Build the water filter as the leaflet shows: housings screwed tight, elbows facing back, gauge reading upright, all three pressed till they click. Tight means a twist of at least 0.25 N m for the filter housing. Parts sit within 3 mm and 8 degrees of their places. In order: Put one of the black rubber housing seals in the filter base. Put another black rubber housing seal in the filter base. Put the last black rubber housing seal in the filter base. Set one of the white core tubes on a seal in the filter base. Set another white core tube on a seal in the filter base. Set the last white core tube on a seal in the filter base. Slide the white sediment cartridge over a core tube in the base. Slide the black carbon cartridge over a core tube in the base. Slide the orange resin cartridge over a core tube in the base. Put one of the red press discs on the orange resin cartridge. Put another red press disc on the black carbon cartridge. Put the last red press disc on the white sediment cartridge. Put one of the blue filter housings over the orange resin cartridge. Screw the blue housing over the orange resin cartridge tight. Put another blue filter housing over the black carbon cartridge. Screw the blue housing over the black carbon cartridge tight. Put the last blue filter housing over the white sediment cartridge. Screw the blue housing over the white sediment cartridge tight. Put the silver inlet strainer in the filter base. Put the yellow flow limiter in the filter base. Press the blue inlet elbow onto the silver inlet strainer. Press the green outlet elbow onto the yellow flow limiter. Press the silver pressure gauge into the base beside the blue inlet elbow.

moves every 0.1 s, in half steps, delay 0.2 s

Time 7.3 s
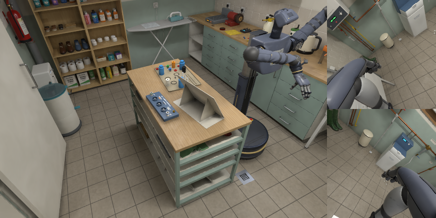C539 R723704526500600500543500410096t515488623i521606624m504606625r487607622l472604602e635638538 L816683576500600500457500590096t515512623i521394624m504394625r487393622l472396602e827618673

B559500506
B555500505
B550500505
B546500505
B542500504
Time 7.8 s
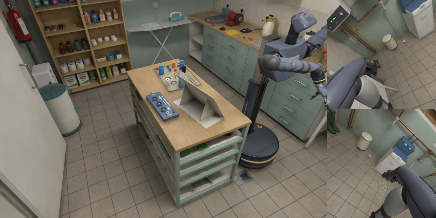C539 R741704497500600500546500411096t515488623i521606624m504606625r487607622l472604602e651638509 L832683550500600500454500589096t515512623i521394624m504394625r487393622l472396602e840618648

B536500504
B531500504
B526500503
B520500502
B514500501
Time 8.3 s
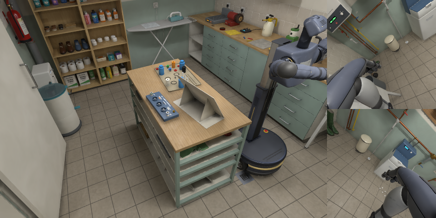C539 R752704480500600500547500412096t515488623i521606624m504606625r487607622l472604602e661638491 L843683534500600500453500588096t515512623i521394624m504394625r487393622l472396602e849618632

B508500501
B504500499
B505500494
B511500486
B519500477
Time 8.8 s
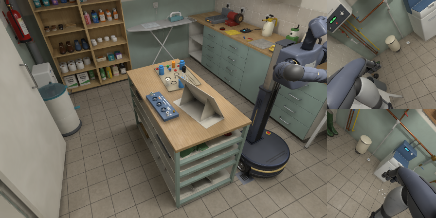C539 R754704475500600500547500412096t515488623i521606624m504606625r487607622l472604602e663638487 L845683529500600500453500588096t515512623i521394624m504394625r487393622l472396602e851618628

R500504492 B528499469
L502504490 B535499462
L500502492 B542498455
B547498447
B552497440
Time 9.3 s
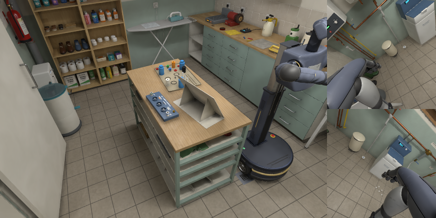C539 R746704461500600500537500407096t515488623i521606624m504606625r487607622l472604602e656638483 L843683505500600500463500593096t515512623i521394624m504394625r487393622l472396602e861618598

L498500496 B557497434
B562496429
R496502496 B565495425
L496500496 B568495422
B570495422
